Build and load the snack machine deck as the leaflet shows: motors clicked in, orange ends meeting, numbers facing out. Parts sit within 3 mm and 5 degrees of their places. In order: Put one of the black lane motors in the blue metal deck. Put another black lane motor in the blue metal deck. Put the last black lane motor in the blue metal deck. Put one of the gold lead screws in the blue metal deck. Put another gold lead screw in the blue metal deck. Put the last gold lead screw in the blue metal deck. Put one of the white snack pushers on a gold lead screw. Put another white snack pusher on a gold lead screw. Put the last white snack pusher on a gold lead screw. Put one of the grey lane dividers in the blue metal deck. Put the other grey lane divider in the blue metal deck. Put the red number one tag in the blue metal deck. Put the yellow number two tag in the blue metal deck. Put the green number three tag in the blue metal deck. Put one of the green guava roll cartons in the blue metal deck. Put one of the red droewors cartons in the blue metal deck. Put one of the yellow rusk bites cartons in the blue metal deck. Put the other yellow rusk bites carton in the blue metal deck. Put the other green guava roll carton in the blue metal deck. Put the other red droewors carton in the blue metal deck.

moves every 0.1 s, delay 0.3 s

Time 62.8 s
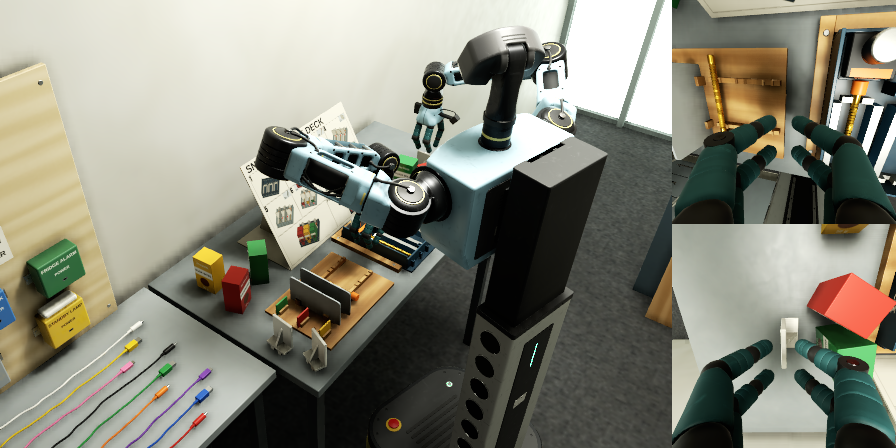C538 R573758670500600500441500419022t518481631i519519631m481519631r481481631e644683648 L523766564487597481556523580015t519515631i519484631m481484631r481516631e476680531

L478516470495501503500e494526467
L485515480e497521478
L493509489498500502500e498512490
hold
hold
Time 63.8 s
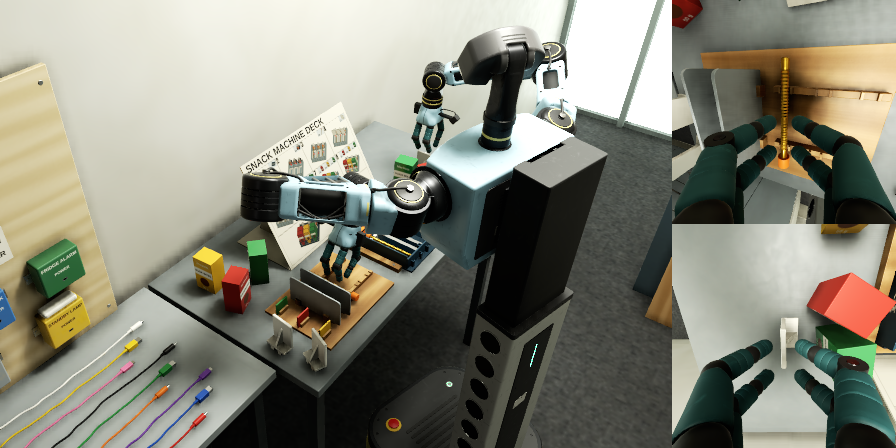C538 R573758670500600500441500419022t518481631i519519631m481519631r481481631e644683648 L506772543480594472555534576015t519515631i519484631m481484631r481516631e470689507

L497515495e499516493
L497513495e501513493
L498512495t500495500i500505500m500505500r500495500e501512495
L498510496
L499508497t500495500i500505500m500505500r500495500
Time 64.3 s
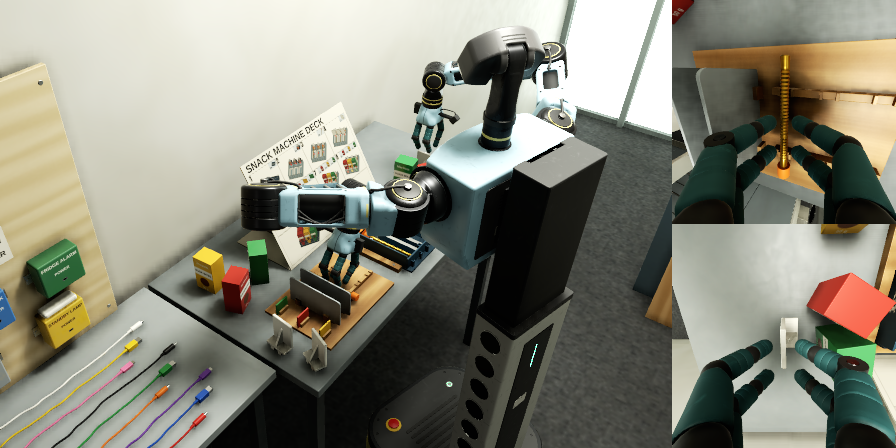C538 R573758670500600500441500419022t518481631i519519631m481519631r481481631e644683648 L505778542480594472555534576015t519515631i519484631m481484631r481516631e470695505

Lt500499500m500505500r500495500
L500502498t500498499i500503499m500503499r500498499
Lt500494498i500509496m500509496r500492497
L500500499t500491496i500515493m500514493r500487494
Lt500490495i500516492m500515492r500485492
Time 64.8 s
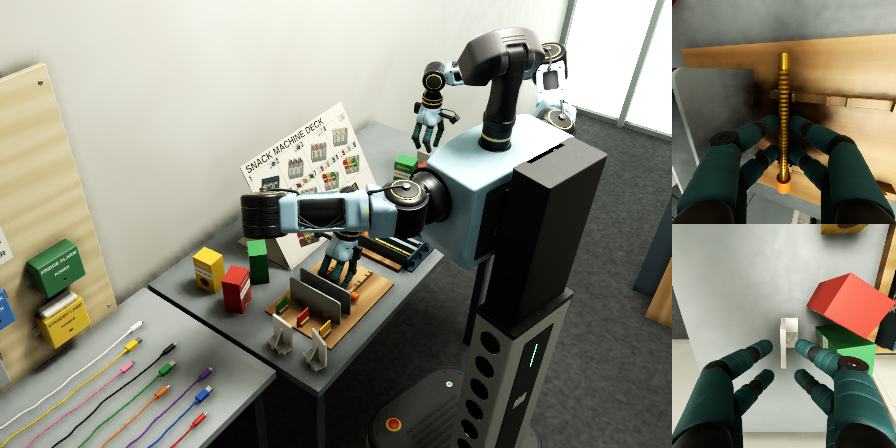C538 R573758670500600500441500419022t518481631i519519631m481519631r481481631e644684648 L504781541480594472555534576007t519511631i519488632m481489632r481511631e470698504

Li500515493m500514493r500485493
Lt500491496
Lm500511495
hold
Lt500500503i500500503m500494503r500506503
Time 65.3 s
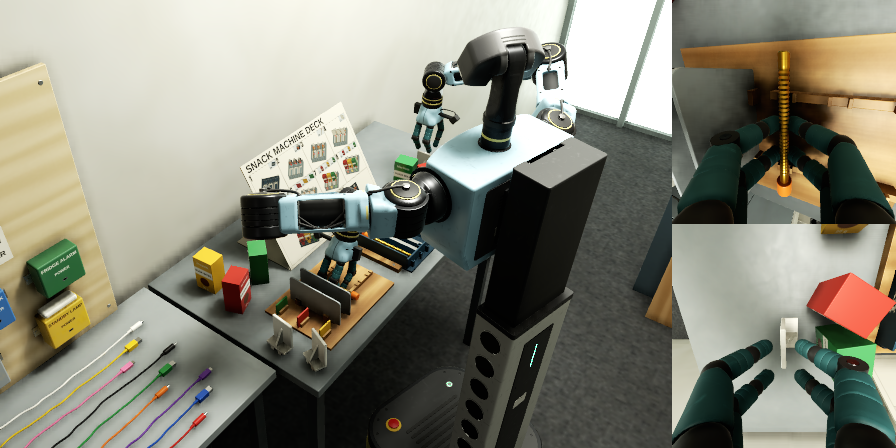C538 R573758670500600500441500419022t518481631i519519631m481519631r481481631e644684648 L504781541480594472555534576000t519507629i519494629m481494629r481507629e470698503

L501499500t500504502i500496502m500496502r500504502
Lt500500499i500503499m500503499r500497499
Lt500494496i500510494m500511495r500488494
Lt500492496i500513493m500514493r500485493
Lm500512494
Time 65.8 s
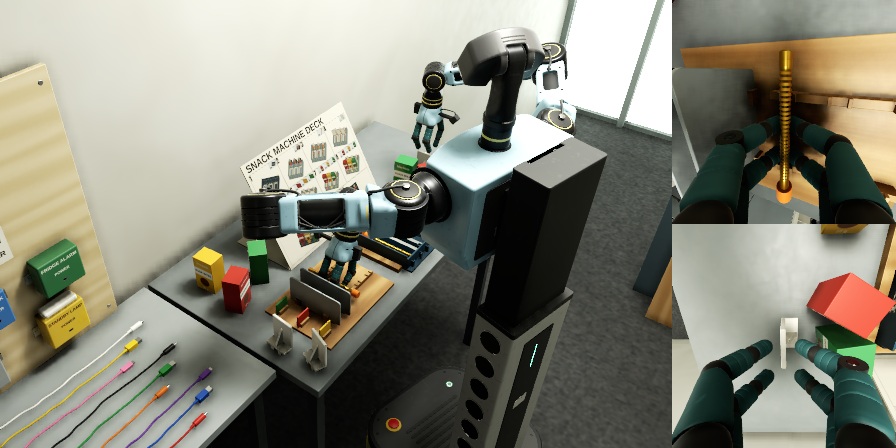C538 R573758670500600500441500419022t518481631i519519631m481519631r481481631e644684648 L504781541480594472555534576000t519508631i519493631m481492630r481509630e470698504

hold
Lt500505502i500500502m500495502r500505502
L501496499t500501501i500500501m500501500r500499500
L501490499t500496499i500507497m500507497r500493497
L503485505500501500500t500490496i500512493m500514494r500486493
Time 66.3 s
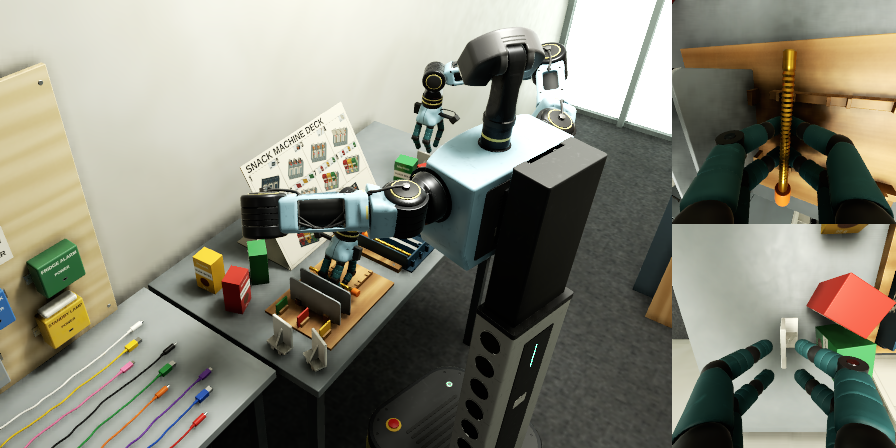C538 R573758670500600500441500419022t518481631i519519631m481519631r481481631e644684648 L504781541480594472555534576000t519506629i519496629m481496629r481505629e470698504

L508483514500502500500t500501501i500499501m500497501r500502501
L514482526501508500500t500499499i500504499m500502499r500497499
L520481535501518499500t500495498i500510496m500508496r500491496
L524481539502528498500t500491495i500515492m500514493r500485492
L525482538502537496500t500491496r500486493
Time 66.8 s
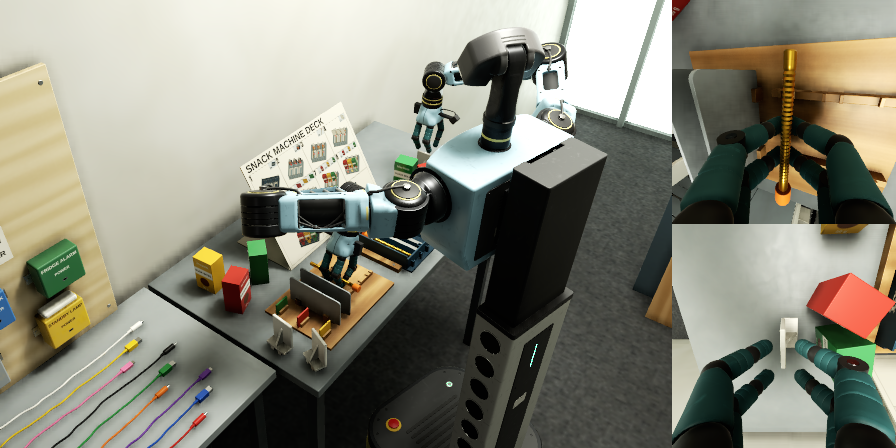C538 R573758670500600500441500419022t518481631i519519631m481519631r481481631e644684648 L506777544479594473556534575000t519508631i519495630m481494630r481507630e470696508

L525484535503542495500
L523485531503544495500e508486528
L522487528502545495500
L521489525501545495500
L520491524501545494500
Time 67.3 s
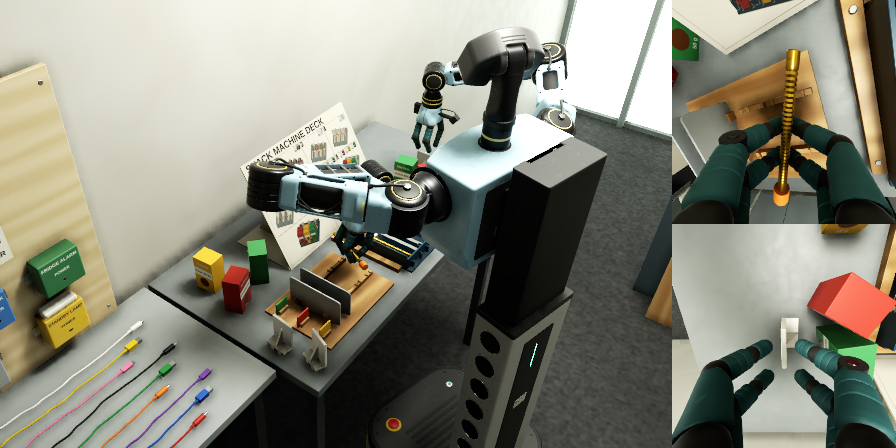C538 R573758670500600500441500419022t518481631i519519631m481519631r481481631e644684648 L514770559474595484583530547000t519507630i519498629m481496629r481504629e472693523

L519492523500545494500
L519493521500545495500
L519494520499545495500
L519495519498544495500
L518496518497544495500
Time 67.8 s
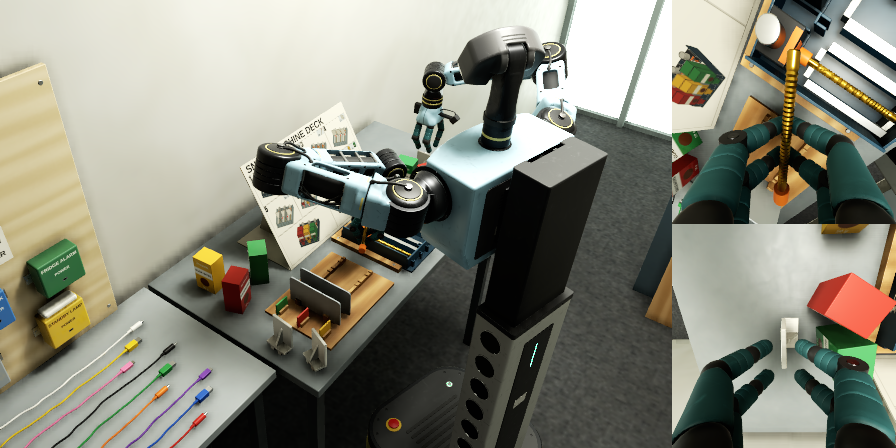C538 R573758670500600500441500419022t518481631i519519631m481519631r481481631e644683648 L524765571477597503596523485000t519507630i519498629m481496629r481504629e474688531

L518497518497544496500
L519499518497545496500e506497512
L519501517496545497500e507498515
L519502517496545497500e508499516
L520503517495545498500
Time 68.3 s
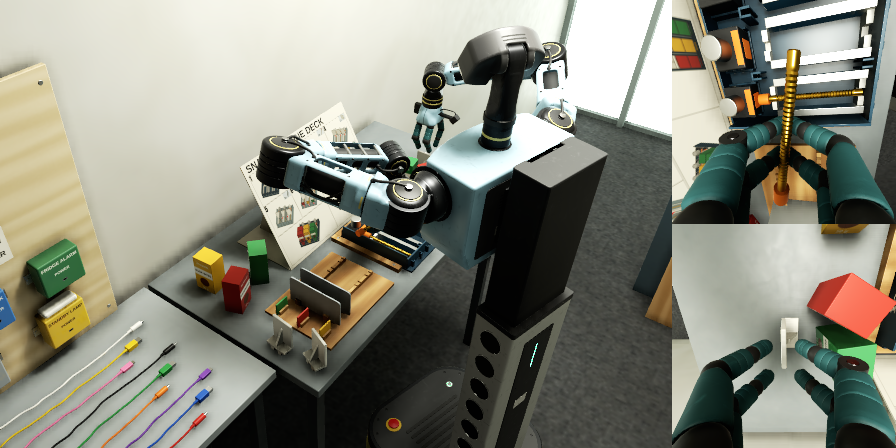C538 R573758670500600500441500419022t518481631i519519631m481519631r481481631e644683648 L532763580489599510568515428000t519507630i519498629m481496629r481504629e476687535

L520505518495545499500
L521507517496544500500
L521509517496543500500
L520511516496540500500
L518512516497536501500
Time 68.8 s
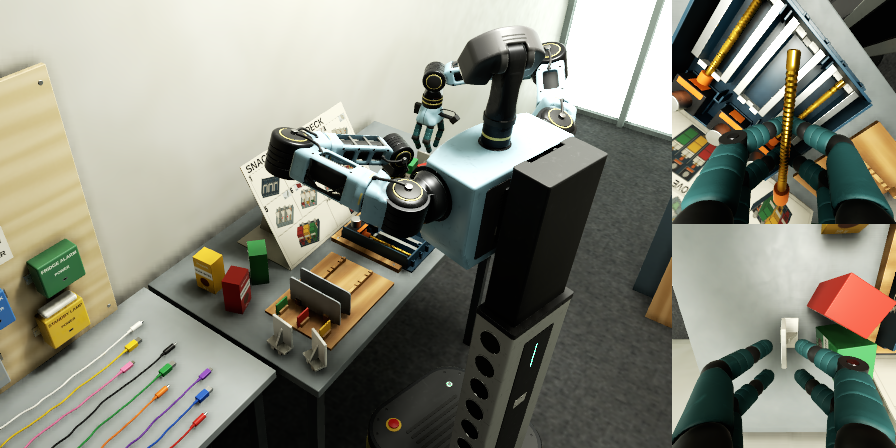C538 R573758670500600500441500419022t518481631i519519631m481519631r481481631e644683648 L541765588499600507508507401000t519507630i519498629m481496629r481504629e481686543

L516514513497530501500
L512516509498522501500
L508515505499514500500
L503509502500507500500
hold
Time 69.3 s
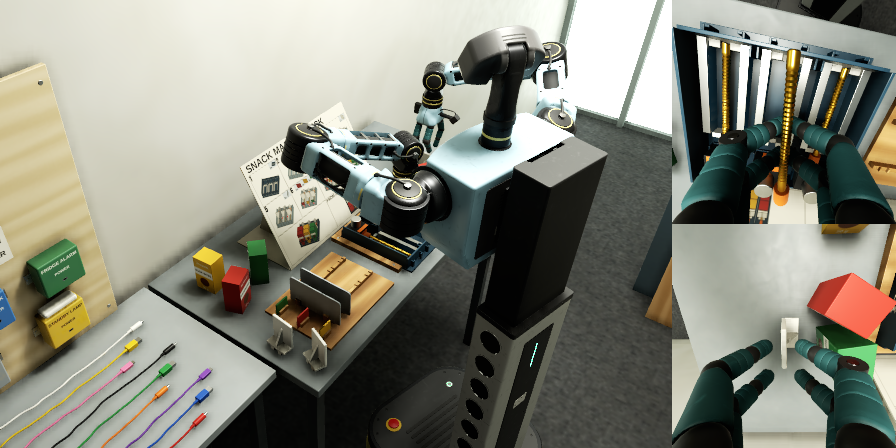C538 R574758670500600500441500419022t518481631i519519631m481519631r481481631e644683648 L549770596500600500449500414000t519507630i519498629m481496629r481504629e490691556

hold
L500500498501500500500
hold
hold
L500499499500497499500
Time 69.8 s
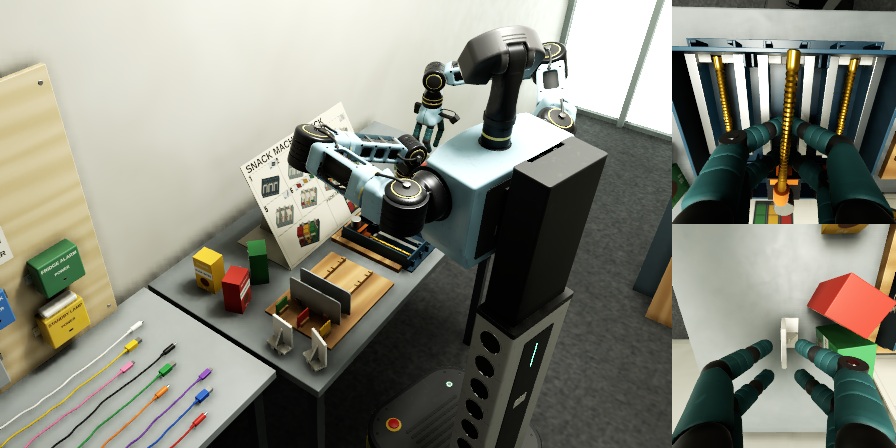C538 R573758670500600500441500419022t518481631i519519631m481519631r481481631e644683648 L551774597500600499442499419000t519507630i519498629m481496629r481504629e491693557

L500500500500494499500
L500505499
L500512499
L500514498500499500500
L500512499
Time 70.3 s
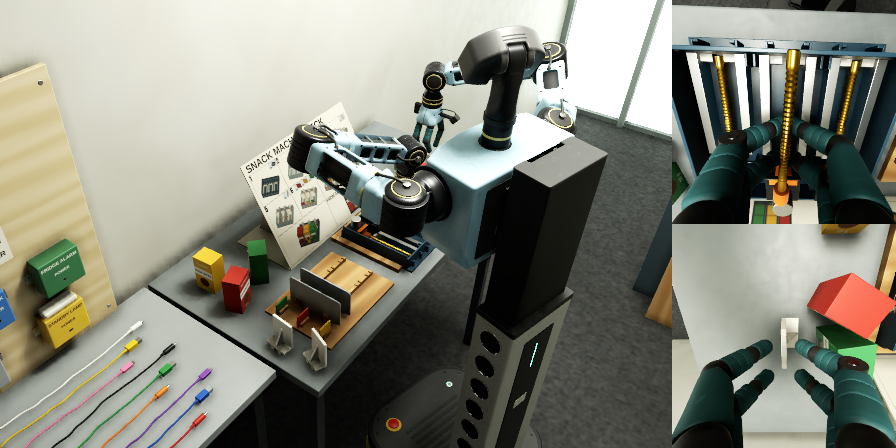C538 R574758670500600500441500419022t518481631i519519631m481519631r481481631e644683648 L551774597500600500444500417000t519507630i519498629m481496629r481504629e491693557

L499507499
hold
hold
hold
hold
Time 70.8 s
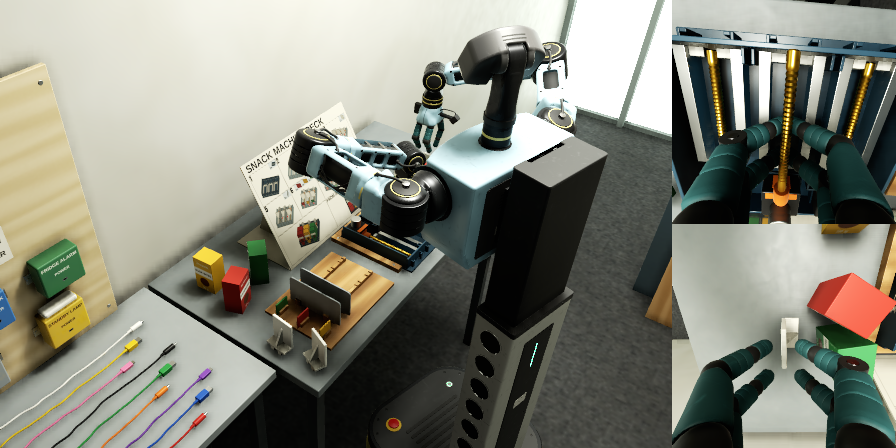C538 R574758670500600500441500419022t518481631i519519631m481519631r481481631e644683648 L551779597501600500446500416000t519507630i519498629m481496629r481504629e491696557

hold
hold
L500499498
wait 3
Lt500493497i500510494m500510495r500490495
Lt500499499i500501498m500502498r500498498
L500498499t500506501i500491501m500493501r500507501
L500497499t500508502i500488502m500490502r500510502
hold
L500497499i500494501m500494501r500506501
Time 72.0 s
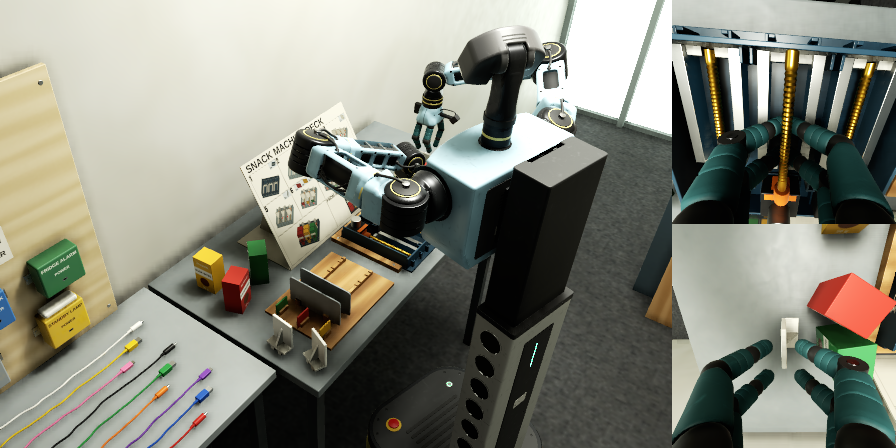C538 R574758670500600500441500419022t518481631i519519631m481519631r481481631e644683648 L551779597501600500446500416000t519508630i519496629m481494629r481506629e491696557

Lt500501500i500495501
Lr500503500
Li500496500m500499500r500501500
hold
Li500496501
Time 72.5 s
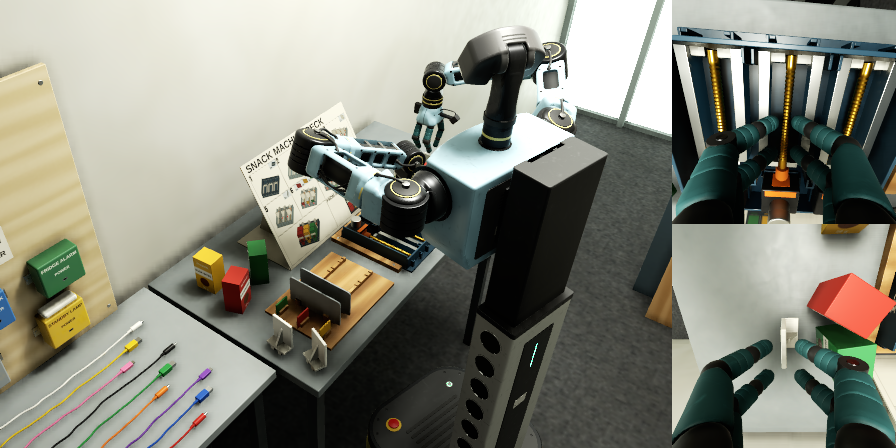C538 R574758670500600500441500419022t518481631i519519631m481519631r481481631e644683648 L551778597501600500446500416013t519515631i519486630m481485631r481515631e491695557

Li500496501
L500497498
L500490498i500496502
L496482498500498500500i500495502
L490475496500495501500i500499500
L478473492500490501500i500502499
L464475487500483502500
L452480482499477502500e474484464
L445484478498472503500i500501500e473486458
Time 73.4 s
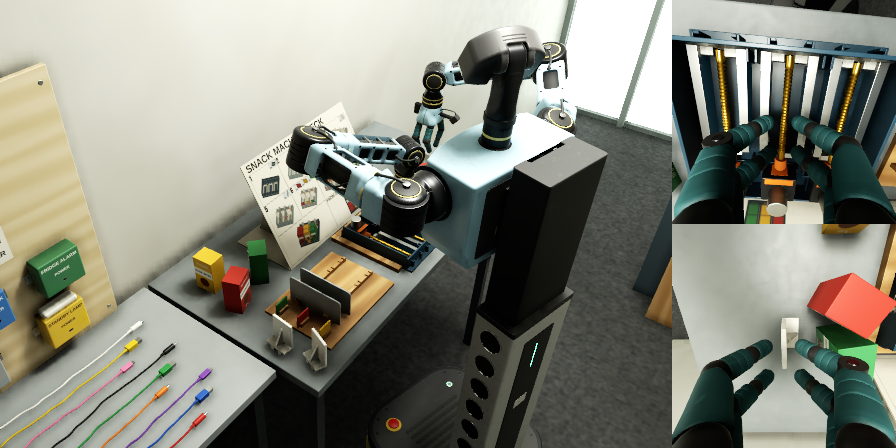C538 R574758670500600500441500419022t518481631i519519631m481519631r481481631e644683648 L549773596500600500448500415017t519515631i519482632m481485631r481515631e490692556

L443487475498470503500e475488454
L444489472497468503500
L445490469497467503500
L447491467496466503500
L449493464496465503500
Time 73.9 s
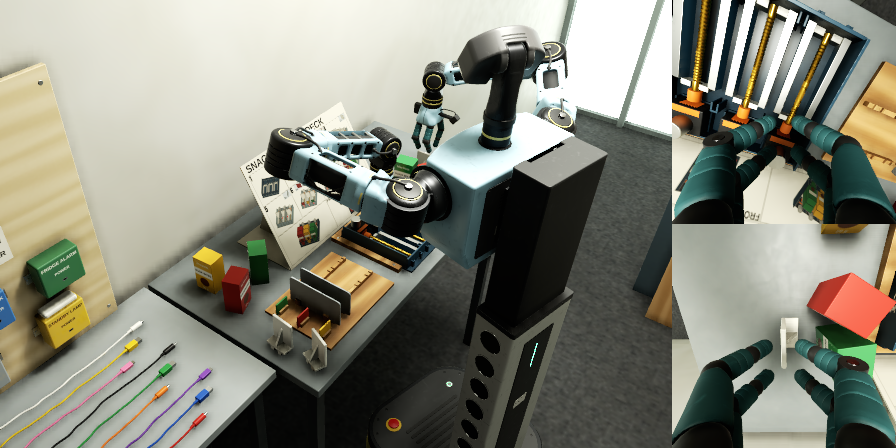C538 R573758670500600500441500419022t518481631i519519631m481519631r481481631e644683648 L530764589498600499479498402015t519515631i519484631m481485631r481515631e479686540

L451493461496464503500
L455494457495463503500e494501445
L458495454495462502500e498502443
L463495451495462502500
L467495448495462501500
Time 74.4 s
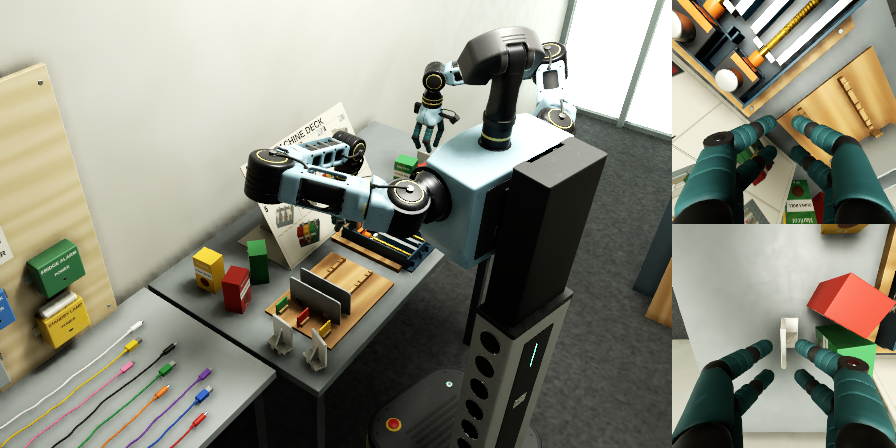C538 R573758670500600500441500419022t518481631i519519631m481519631r481481631e644683648 L507761576497600493529494404015t519515631i519484631m481485631r481515631e471685516

L472496445494462501500
L477497443494461500500
L481498441494462500500
L486498439495462499500
L491498438495463498500
